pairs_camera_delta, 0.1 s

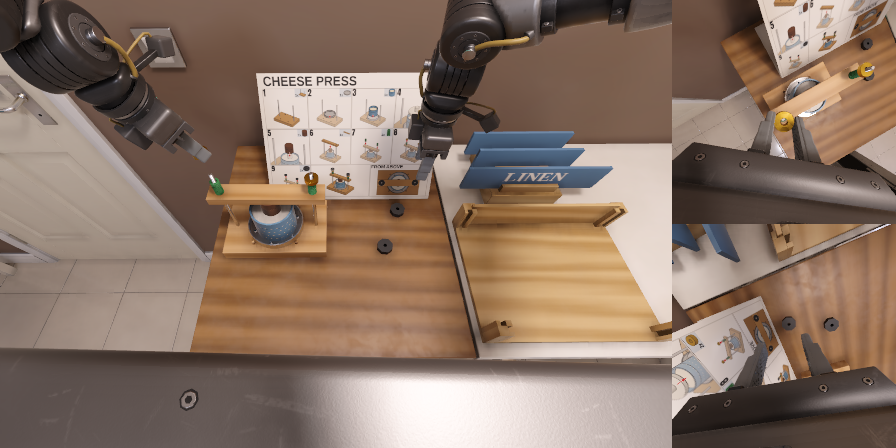R 181 -126 620, 0 52 85, -12 85 -52, 48. L -240 -128 503, 23 26 94, 75 56 -34, 25. Base. Camera 641, 0 -52 -85

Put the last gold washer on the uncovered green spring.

R: position x=+43 y=-1 z=+21 rotation rx=+0.1 ry=+0.1 rz=+0.0 | L: position x=+0 y=+3 z=-4 rotation rx=-0.3 ry=+0.1 rz=+0.0 grip=-7 | base forward=+0 left=+0 turn_left=+0.0
